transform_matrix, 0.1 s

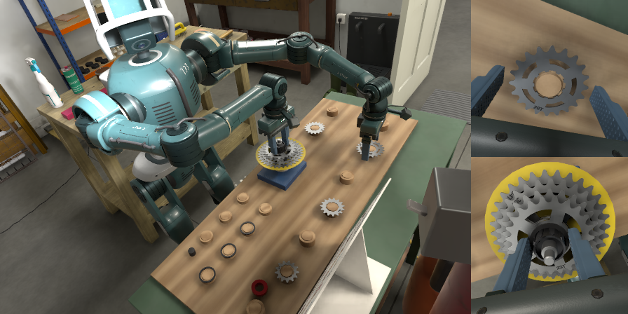R 397 120 129, 0 1 -100, -14 -99 -1, 42. L 598 334 44, 1 0 -100, 11 -99 0, 98. Base. Camera 868 -501 774, -56 51 -65, 76 62 -17
right matrix: 0.990 -0.142 0.001 0.397 -0.142 -0.990 0.012 0.120 0.000 -0.012 -1.000 0.129; gripper: 0.042
left matrix: 0.994 0.108 0.006 0.598 0.108 -0.994 0.001 0.334 0.006 0.000 -1.000 0.044; gripper: 0.098
base: 0.000 0.000 0.000

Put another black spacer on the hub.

right gripper: 0.052
left matrix: 0.994 0.109 0.006 0.598 0.109 -0.994 0.001 0.334 0.006 0.000 -1.000 0.044; gripper: 0.079
